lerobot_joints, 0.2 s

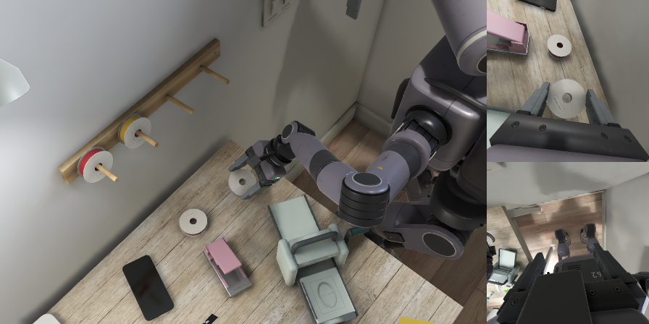R joints 150 -7 -110 61 -26 101 -117, 338 48 1107, 0 0 -100, 0 -100 0, 94. L joints 15 121 -31 137 -122 62 121, 338 498 832, 40 48 -78, 88 -44 18, 68. Torso joints 212. Camera -124 1039 2071, 34 -40 -85, -76 -65 1
{"right_j1.pos": 150.3, "right_j2.pos": -7.0, "right_j3.pos": -110.1, "right_j4.pos": 60.7, "right_j5.pos": -25.8, "right_j6.pos": 100.7, "right_j7.pos": -117.4, "right_grip.pos": 100, "left_j1.pos": 15.0, "left_j2.pos": 120.6, "left_j3.pos": -31.0, "left_j4.pos": 136.9, "left_j5.pos": -122.2, "left_j6.pos": 61.9, "left_j7.pos": 120.7, "left_grip.pos": 73, "t1.pos": 212.4}

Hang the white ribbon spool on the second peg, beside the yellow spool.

{"right_j1.pos": 150.3, "right_j2.pos": -6.9, "right_j3.pos": -110.1, "right_j4.pos": 60.7, "right_j5.pos": -25.8, "right_j6.pos": 100.7, "right_j7.pos": -117.4, "right_grip.pos": 100, "left_j1.pos": 17.2, "left_j2.pos": 121.4, "left_j3.pos": -30.5, "left_j4.pos": 136.0, "left_j5.pos": -120.2, "left_j6.pos": 61.3, "left_j7.pos": 120.9, "left_grip.pos": 70, "t1.pos": 212.5}
